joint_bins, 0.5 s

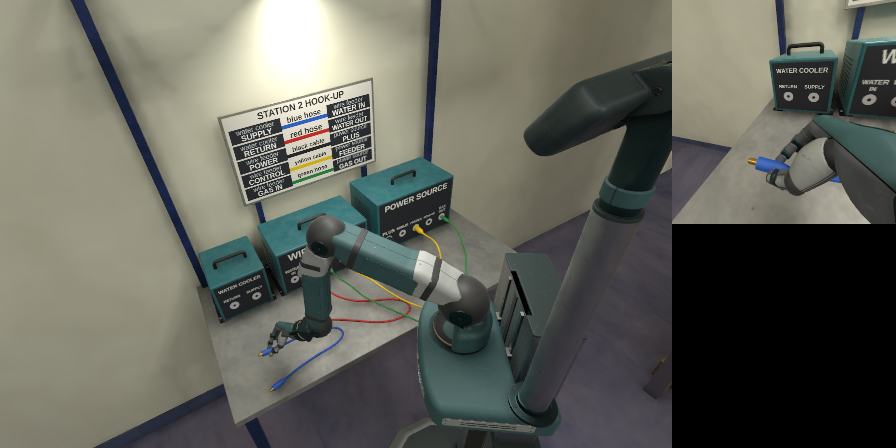R joints 13 62 113 -47 62, 617 -91 949, 55 42 -72, 53 -84 -8, 5, tips 17 32 125, 16 59 126, 6 45 63. Torso joints 840. Base. Camera 207 580 1977, 16 -79 -59, -99 -13 -10

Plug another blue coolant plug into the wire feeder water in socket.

149 117 131 151 180 0 128 128 128 128 128 128 128 128 128 128 128 128 128
